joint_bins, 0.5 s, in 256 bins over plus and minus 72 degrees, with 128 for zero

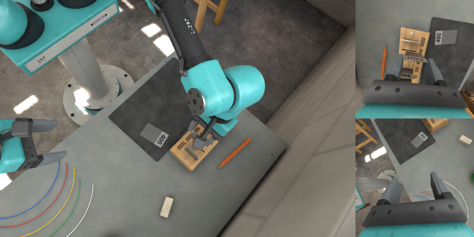R joints 9 22 103 30 46 -99, 573 -295 194, 25 62 -74, 92 -38 -1, 68. L joints -20 69 39 -2 74 -72, 811 -22 134, -2 -31 -95, -100 4 0, 50. Camera 841 -215 680, -18 30 -94, 75 66 7

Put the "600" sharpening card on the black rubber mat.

128 128 128 128 128 128 184 117 111 175 96 114 156 109
